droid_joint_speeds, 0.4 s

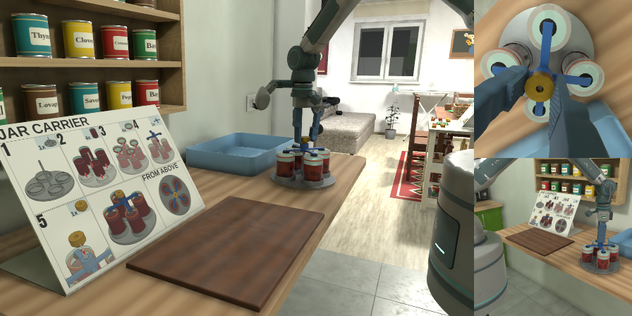R joints 42 47 87 0 46 21, 493 -419 139, 0 1 -100, 90 45 0, 31. Torso joints 344. Base. Camera 346 700 361, 29 -92 -25, -95 -30 0

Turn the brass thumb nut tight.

[0.04, 0.04, -0.08, 0.00, 0.04, 2.07, 0.79, 0.000, 0.000, 0.000, 0.000]
